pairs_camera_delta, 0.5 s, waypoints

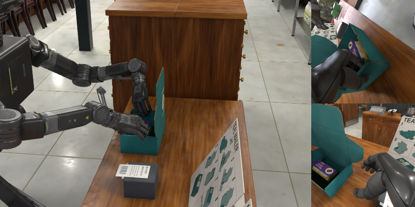R -91 103 1554, 3 50 86, 99 -11 4, 58, tips 15 10 125, 21 83 125, 3 83 125, -13 84 122, -27 86 109. L -58 49 1911, 32 88 34, 21 -42 88, 3, tips 15 -37 123, 21 -56 125, 3 -55 124, -12 -55 122, -28 -53 109. Base. Camera 929, 0 -90 -43

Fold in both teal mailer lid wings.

R: position x=+48 y=-3 z=-14 rotation rx=+9.9 ry=+9.6 rz=+9.3 grip=+2 thumb thumb_x=+0 thumb_y=+0 thumb_z=+0 index index_x=+0 index_y=+1 index_z=+0 middle middle_x=+0 middle_y=+0 middle_z=+0 ring ring_x=+0 ring_y=+0 ring_z=+0 little little_x=+0 little_y=+0 little_z=+0 | L: position x=-1 y=+10 z=+4 rotation rx=+0.2 ry=-0.4 rz=+0.7 grip=-3 thumb thumb_x=+5 thumb_y=-32 thumb_z=-16 index index_x=-1 index_y=+17 index_z=-8 middle middle_x=+1 middle_y=+9 middle_z=-4 ring ring_x=+0 ring_y=+6 ring_z=-2 little little_x=+1 little_y=+1 little_z=-1 | base forward=+0 left=+0 turn_left=+0.0
